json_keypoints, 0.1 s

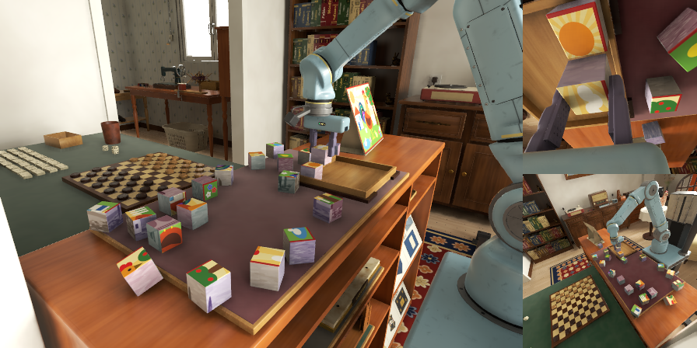R 510 -78 87, 0 1 -100, 100 2 0, 39. Base. Camera 123 633 309, 58 -74 -34, -78 -62 0
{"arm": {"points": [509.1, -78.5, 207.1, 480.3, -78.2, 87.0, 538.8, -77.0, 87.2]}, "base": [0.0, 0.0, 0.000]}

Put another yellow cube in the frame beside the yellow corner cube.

{"arm": {"points": [510.1, -78.1, 185.9, 486.2, -77.6, 65.8, 535.1, -76.6, 66.0]}}
